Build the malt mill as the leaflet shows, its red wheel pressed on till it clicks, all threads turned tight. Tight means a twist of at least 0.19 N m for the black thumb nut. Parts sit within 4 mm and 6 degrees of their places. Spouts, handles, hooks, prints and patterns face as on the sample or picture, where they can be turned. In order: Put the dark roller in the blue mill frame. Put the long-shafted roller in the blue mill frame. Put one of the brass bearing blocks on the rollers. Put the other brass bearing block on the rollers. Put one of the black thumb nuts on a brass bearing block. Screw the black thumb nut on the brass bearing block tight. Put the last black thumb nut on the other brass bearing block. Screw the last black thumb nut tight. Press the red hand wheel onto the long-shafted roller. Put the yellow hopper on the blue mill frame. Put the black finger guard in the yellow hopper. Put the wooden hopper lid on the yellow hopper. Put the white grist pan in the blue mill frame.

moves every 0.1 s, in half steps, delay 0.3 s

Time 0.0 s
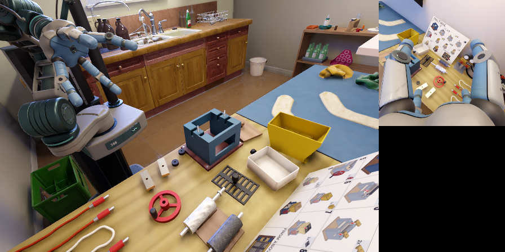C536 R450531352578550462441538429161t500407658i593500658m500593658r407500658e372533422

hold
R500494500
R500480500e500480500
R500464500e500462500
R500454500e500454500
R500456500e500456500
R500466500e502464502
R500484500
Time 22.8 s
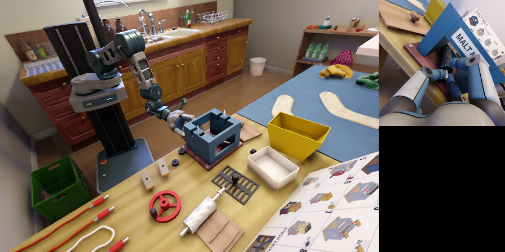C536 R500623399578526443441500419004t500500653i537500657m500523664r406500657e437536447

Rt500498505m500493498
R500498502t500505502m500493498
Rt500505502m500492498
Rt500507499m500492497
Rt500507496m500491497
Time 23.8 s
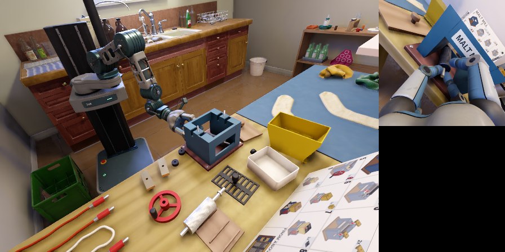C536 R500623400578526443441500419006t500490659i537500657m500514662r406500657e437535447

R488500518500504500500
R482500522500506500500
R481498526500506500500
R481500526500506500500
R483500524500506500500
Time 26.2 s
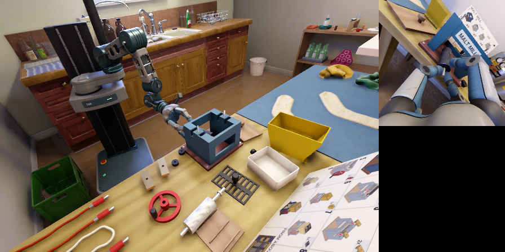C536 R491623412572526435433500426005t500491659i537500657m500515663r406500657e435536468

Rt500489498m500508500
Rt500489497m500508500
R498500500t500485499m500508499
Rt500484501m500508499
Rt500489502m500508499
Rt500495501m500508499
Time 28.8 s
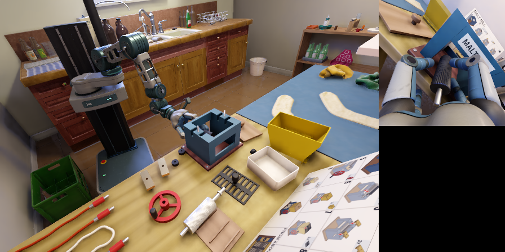C536 R503624402575524439437500422055t500463657i537500657m500537657r406500657e438540456

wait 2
Rt500511503m500492502
Rt500511504
Rt500511503
Rt500517498m500492501
Rt500519496m500492501
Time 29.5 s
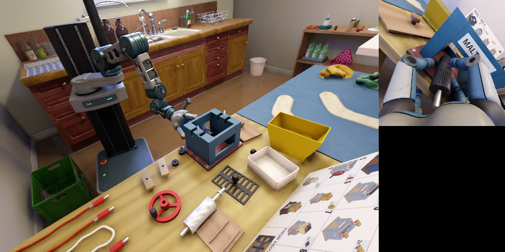C536 R503624401575524439437500422047t500468659i537500657m500534658r406500657e438540456

Rt500520495m500492501
Rt500521493m500492501
Rt500524489m500492501
Rt500528484m500488499
Rt500526482
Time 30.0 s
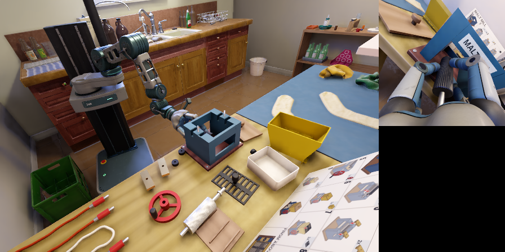C536 R503624402576524439437500422031t500485661i537500657m500534664r406500657e438540456

Rt500520485
Rt500515488
hold
hold
hold
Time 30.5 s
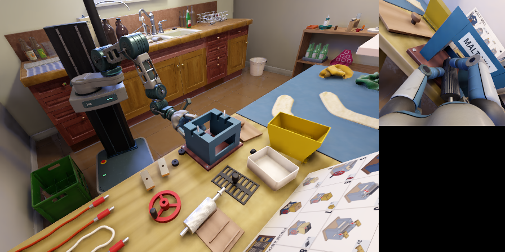C536 R503625401575525439437500422029t500496654i537500657m500544667r406500657e438540456

R500492502
hold
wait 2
R498490502
R496486502
R495482505
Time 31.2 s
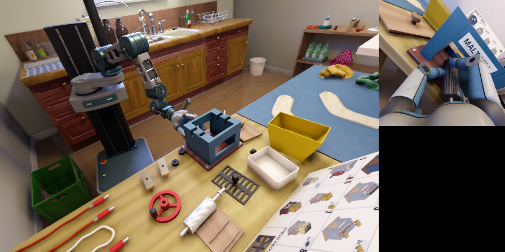C536 R503625401575525439437500422029t500496654i537500657m500544667r406500657e438540456

R493480507
R493480509
R495482505
hold
hold
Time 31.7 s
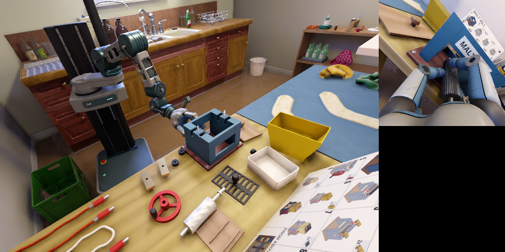C536 R502622403576525439437500422029t500496654i537500657m500544667r406500657e437536457

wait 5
R498496500
hold
hold
hold
R493494505
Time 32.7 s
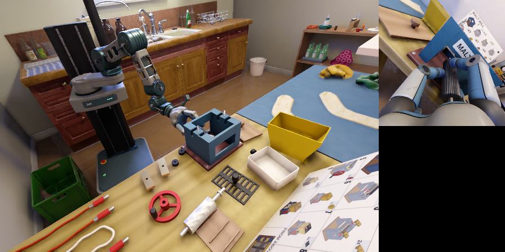C536 R502621403576525439437500422029t500496654i537500657m500544667r406500657e437536457

R487494510
R484494514
R480494516
R474494521496502500500
R467492526
R462492533498502500500
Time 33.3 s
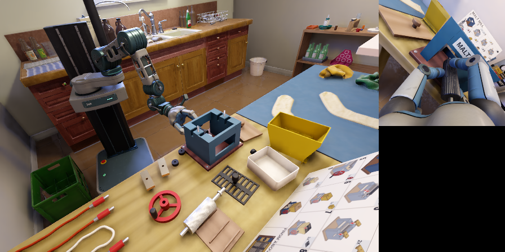C536 R499621405575525439437500422029t500496654i537500657m500544667r406500657e437535458

R456492533
R449492530498504498500
R442490523498506498500e486496520
R438490501e490494487
R437492477498504500500e491494457
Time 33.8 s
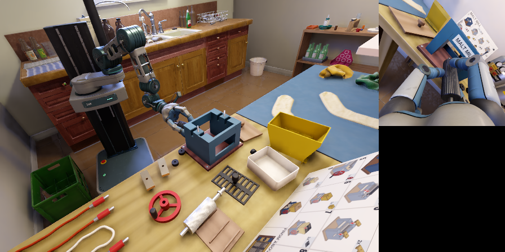C536 R487620414574523437435500424029t500496654i537500657m500544667r406500657e434533463

R439496457498506502500e490498445
R447488456498504500500e493498442
R447492456498504500500e491500439
R448494452498506500500
R452492449
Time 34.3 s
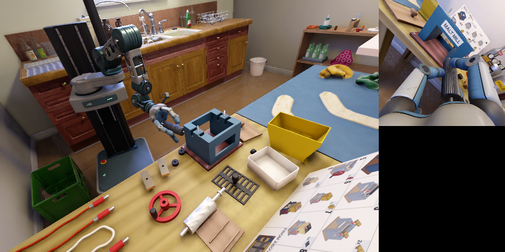C536 R473618408572523434433500426029t500496654i537500657m500544667r406500657e432532454

R456492449498504500500
R459494442498506500500
R461494442498506500500
R463494442496506500500
R461494440496506502500
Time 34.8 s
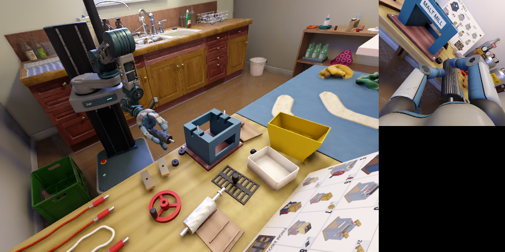C536 R461618394569523431429499429029t500496654i537500657m500544667r406500657e428533438

R461494442
R459494444498504502500
R457496445498506502500
R458496447496506500500
R456496449496504500500
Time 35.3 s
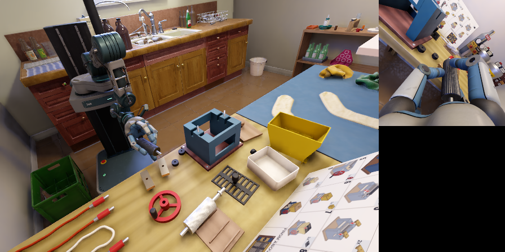C536 R451618379565523428426498432029t500496654i537500657m500544667r406500657e422533425

R454496449496504502500
R454496449496504502500e470510463
R456498449496506502500
R460500448
R466502448498504502500
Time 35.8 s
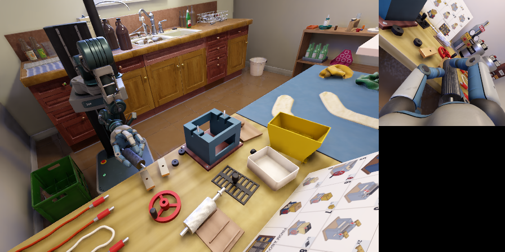C536 R439618364562523425423496436029t500496654i537500657m500544667r406500657e414535413

R482510450498504502500
R501514458498504500500
R512516466498504500500
R513514472
R512512479
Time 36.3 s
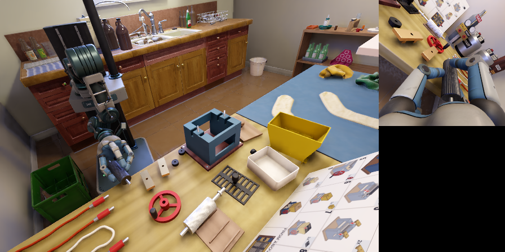C536 R433621351559523422421495439029t500496654i537500657m500544667r406500657e408539407

R510508485
R507506489
R505502493
hold
hold
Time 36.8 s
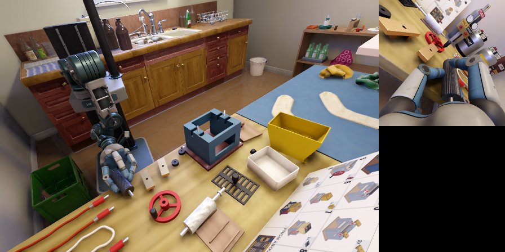C536 R437625345558522422421495440029t500496654i537500657m500544667r406500657e408544406

hold
R498498500
R498502500
R500504500
R500506502
R498506502
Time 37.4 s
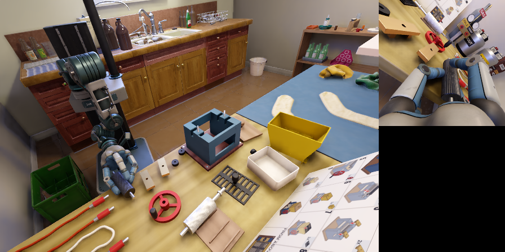C536 R437626345558523422420495440029t500496654i537500657m500544667r406500657e408545406

R498504500
R500502500
R500504502
R498506502
R498496500
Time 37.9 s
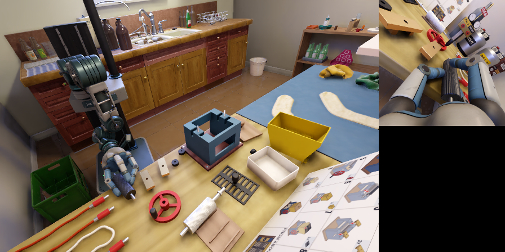C536 R437628345558522422421495440029t500496654i537500657m500544667r406500657e408547406

hold
hold
hold
hold
hold
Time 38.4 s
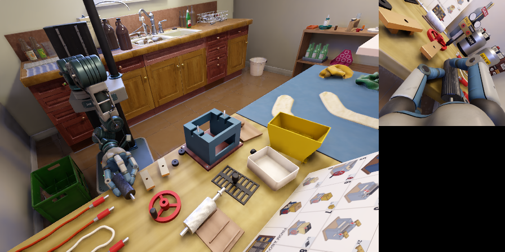C536 R437628345558523422421495440028t500497653i537500657m500544667r406500657e408547406

Rt500492504m500502500
Rt500482504m500508498
Rt500484503
R498504502t500483502m500508498
Rt500494501m500508498
Rt500501501m500507498
Rt500505500m500507497
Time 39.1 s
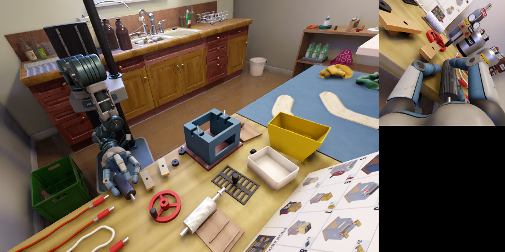C536 R437628345558522422421494440056t500477657i537500657m500552665r406500657e408546406

Rm500507497
Rt500502500m500506497
Rt500501500m500501498
Rm500498498
Rm500496498
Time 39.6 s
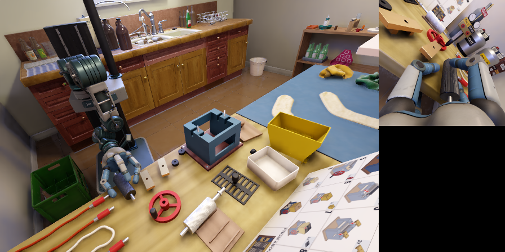C536 R437628345558522422421494440062t500481658i537500657m500561661r406500657e408547406

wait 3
R500502500
hold
Rt500501499
hold
Rt500501499
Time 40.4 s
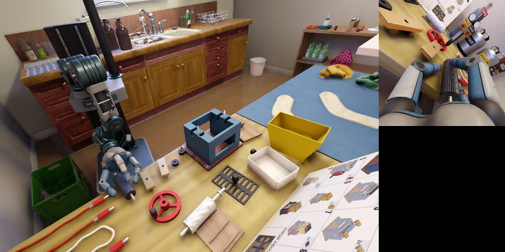C536 R437628345558522422421494440056t500482657i537500657m500557659r406500657e408547406

Rt500501500
Rt500500501
Re509510505
Rt500499501e515518508
Rt500499501e517522510
Rt500498501e515526508
Re511526509
Rt500498499e505524509
Re497518512
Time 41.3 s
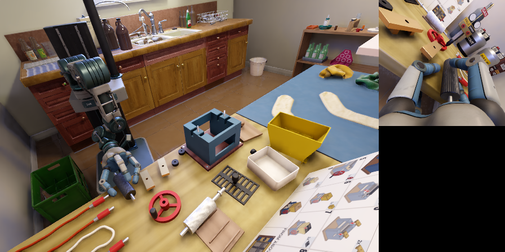C536 R437628345558523422421494439057t500482658i537500657m500557659r406500657e411551407

R502500498t500498498e485508514
Rt500499499e482500516
Rt500500501e478494515
Rt500502502e473492513
Re471490511
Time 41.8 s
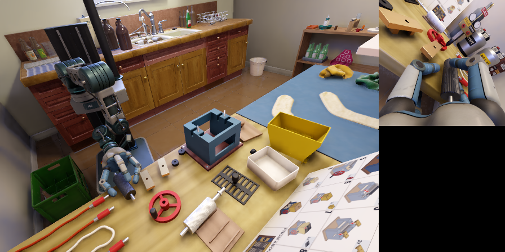C536 R437628345558522422421494440058t500481656i537500657m500557659r406500657e409554411

R498500500502500500500t500502501e467484510
Re465486510
Re465488508
Rt500500499e461490511
Rt500499498
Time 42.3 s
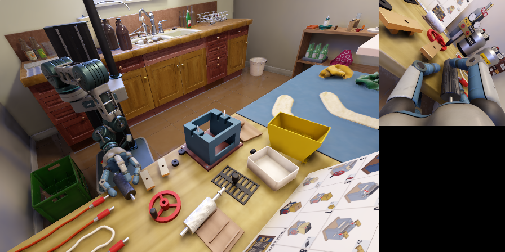C536 R437628345558522422420495440056t500482658i537500657m500557659r406500657e401551414

Rt500498497e457494511
Rt500497498e449496514
Rt500496500e449500514
Rt500497502e457502511
Rt500500503
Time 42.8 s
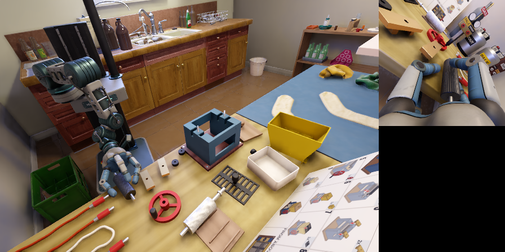C536 R437628345558522421420495440057t500482655i537500657m500557659r406500657e391550417

Rt500503504
R498498502t500505503
R496492504t500506501
R487484512t500505499
R482478522t500501498
